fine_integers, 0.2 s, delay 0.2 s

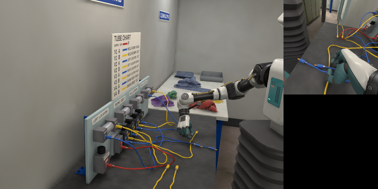R 277 -400 885, -38 23 -90, 52 85 1, 10, tips 18 29 106, 18 65 108, 6 43 74, -10 40 66, -22 39 59. Base. Camera 678 932 1510, -7 -96 -26, -100 6 3
27729,-40003,88461,-7270,-25966,-1769,985,1752,2917,10614,1778,6468,10762,614,4336,7434,-968,4034,6600,-2162,3867,5933,0,0,0

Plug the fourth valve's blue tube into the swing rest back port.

26700,-38006,85080,-4809,-26567,-1056,981,1749,2923,10612,1786,6409,10755,581,4350,7363,-970,4038,6615,-2116,3888,5935,-10,8,-1
